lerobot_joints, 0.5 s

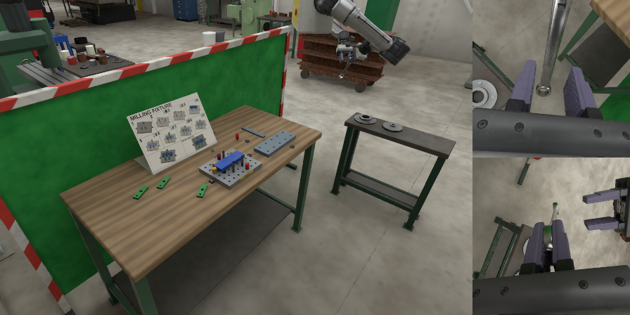R joints 57 19 -93 110 81 -50 75, 300 102 1230, -34 60 -72, 0 77 64, 7. L joints 23 70 -66 121 102 -35 109, 301 223 1192, 0 -76 -65, -100 0 0, 36. Torso joints 727. Base. Camera -320 -1741 1739, -5 82 -57, 100 5 -1
{"right_j1.pos": 57.3, "right_j2.pos": 19.1, "right_j3.pos": -93.4, "right_j4.pos": 109.6, "right_j5.pos": 80.8, "right_j6.pos": -49.8, "right_j7.pos": 75.2, "right_grip.pos": 8, "left_j1.pos": 22.9, "left_j2.pos": 70.4, "left_j3.pos": -66.2, "left_j4.pos": 120.9, "left_j5.pos": 101.6, "left_j6.pos": -35.0, "left_j7.pos": 109.1, "left_grip.pos": 38, "t1.pos": 726.6, "forward.pos": 0.0, "left.pos": 0.0, "turn_left.pos": 0.0}

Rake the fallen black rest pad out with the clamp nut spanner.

{"right_j1.pos": 57.2, "right_j2.pos": 19.3, "right_j3.pos": -93.4, "right_j4.pos": 109.8, "right_j5.pos": 80.8, "right_j6.pos": -49.7, "right_j7.pos": 75.1, "right_grip.pos": 0, "left_j1.pos": 22.8, "left_j2.pos": 70.4, "left_j3.pos": -66.3, "left_j4.pos": 121.0, "left_j5.pos": 101.4, "left_j6.pos": -34.9, "left_j7.pos": 109.3, "left_grip.pos": 38, "t1.pos": 726.6, "forward.pos": 38.9, "left.pos": 46.7, "turn_left.pos": 0.0}
